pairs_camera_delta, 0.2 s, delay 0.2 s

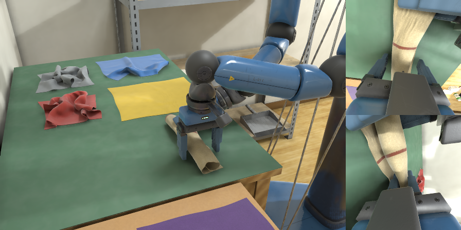R 22 27 909, -85 53 -4, -41 -71 -58, 25. L 68 88 818, 1 86 50, 94 -18 28, 81. Base. Camera 1312, -2 -86 -50

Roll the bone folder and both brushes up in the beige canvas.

R: position x=+1 y=-1 z=+0 rotation rx=-0.1 ry=+0.0 rz=+0.0 grip=-6 | L: position x=+2 y=+0 z=+0 rotation rx=+1.9 ry=+2.4 rz=-4.1 grip=-10 | base forward=+0 left=+0 turn_left=+0.0
